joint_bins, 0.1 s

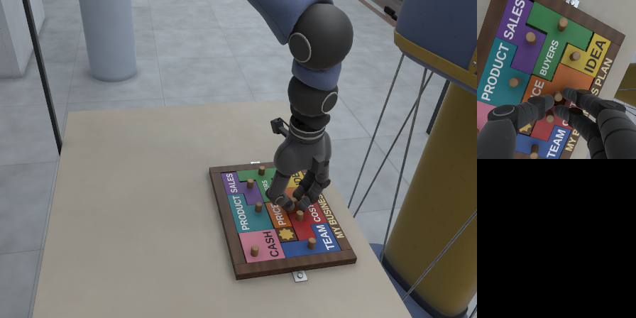R joints 93 13 -116 118 -70 -2 8, 520 17 41, -11 -9 -99, -99 -6 11, 6, tips 0 -15 176, 15 19 179, -15 8 175. Torso joints 774. Camera 945 508 620, -40 -69 -61, -88 46 6

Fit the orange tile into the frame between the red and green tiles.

128 128 128 128 128 128 128 38 128 128 128 128 126 128 128 129 129 128
